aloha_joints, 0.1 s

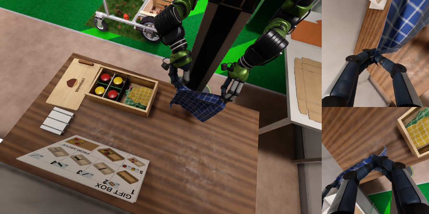R joints 0 -9 119 45 -75 117, 483 -119 299, 25 18 -95, -43 -86 -28, 0, tips 0 -3 144, 12 1 145, -12 3 146. L joints -20 -12 122 11 -98 35, 473 82 291, 72 -5 -69, -67 -33 -67, 0, tips 0 4 146, 12 -3 147, -12 -5 147. Torso joints 842. Base. Camera 845 -106 813, -41 -8 -91, -34 94 7
[-0.354, -0.201, 2.129, 0.199, -1.715, 0.615, 0.00, 0.000, 0.004, 0.146, 0.012, -0.003, 0.147, -0.012, -0.005, 0.147, -0.004, -0.154, 2.082, 0.791, -1.314, 2.050, 0.00, 0.000, -0.003, 0.144, 0.012, 0.001, 0.145, -0.012, 0.003, 0.146, 0.842, 0.000, 0.000, 0.000]

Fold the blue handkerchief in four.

[-0.362, -0.199, 2.132, 0.183, -1.723, 0.604, 0.00, 0.000, -0.020, 0.130, 0.012, 0.017, 0.136, -0.012, 0.014, 0.136, -0.002, -0.158, 2.081, 0.798, -1.311, 2.038, 0.00, 0.000, 0.014, 0.134, 0.012, -0.012, 0.138, -0.012, -0.012, 0.138, 0.842, 0.000, 0.000, 0.000]
